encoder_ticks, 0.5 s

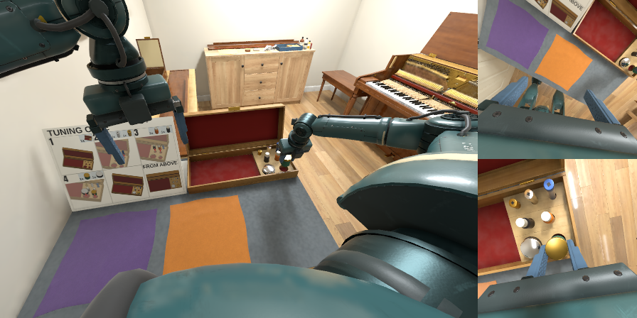R joints 56 76 -77 93 69 -58 -138, 462 -476 85, 26 -9 -96, -32 -95 1, 37. L joints 104 9 -82 87 -76 101 -99, 416 -28 371, 0 0 -100, 0 -100 0, 110. Torso joints 483. Base. Camera 101 -41 594, 63 -36 -69, -50 -87 0
2686,2908,1173,3105,2831,1387,474,37,3235,2152,1119,3042,1182,3197,918,110,483,0,0,2048

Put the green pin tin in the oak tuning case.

2675,2896,1169,3094,2822,1400,479,32,3235,2152,1119,3042,1182,3197,918,110,483,0,0,2048
